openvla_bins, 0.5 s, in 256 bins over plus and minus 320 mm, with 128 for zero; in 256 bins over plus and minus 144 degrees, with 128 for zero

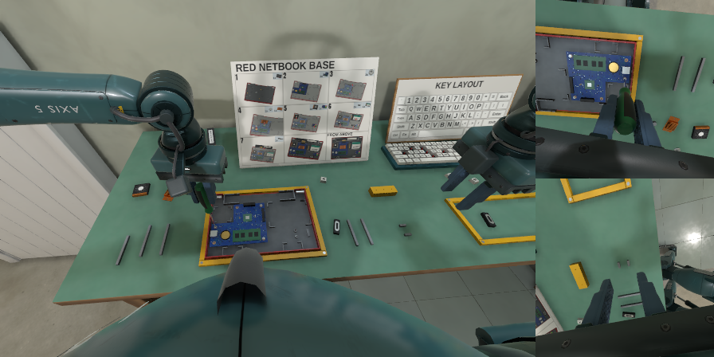R 366 32 407, 0 67 75, 9 74 -66, 34. L -130 38 432, 0 67 75, -100 -5 5, 22. Base. Head -5 48. Camera 1299, 0 -67 -74

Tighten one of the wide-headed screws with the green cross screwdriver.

128 128 128 128 128 128 79 128 127 127 128 121 121 0 128 128 128 128 128
